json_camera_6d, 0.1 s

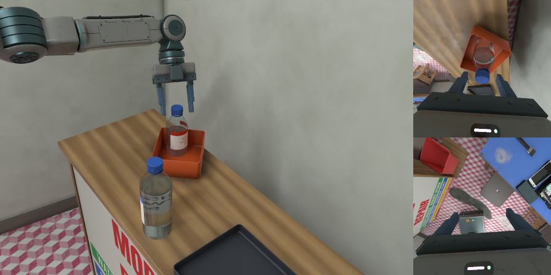R -83 471 106, -5 81 58, -23 56 -80, 110. L -79 -76 985, 9 99 12, 96 -12 26, 66. Camera 667, 5 -81 -58
{"right": {"position": [-0.083, 0.471, 0.106], "rotation": [0.971, 0.176, -0.159, -0.232, 0.556, -0.798], "gripper": 0.110}, "left": {"position": [-0.079, -0.076, 0.985], "rotation": [-0.277, -0.094, 0.956, 0.957, -0.122, 0.265], "gripper": 0.066}}

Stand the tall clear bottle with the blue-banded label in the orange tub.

{"right": {"position": [-0.083, 0.471, 0.106], "rotation": [0.971, 0.175, -0.160, -0.232, 0.556, -0.798], "gripper": 0.110}, "left": {"position": [-0.080, -0.084, 0.984], "rotation": [-0.277, -0.094, 0.956, 0.957, -0.122, 0.265], "gripper": 0.066}}
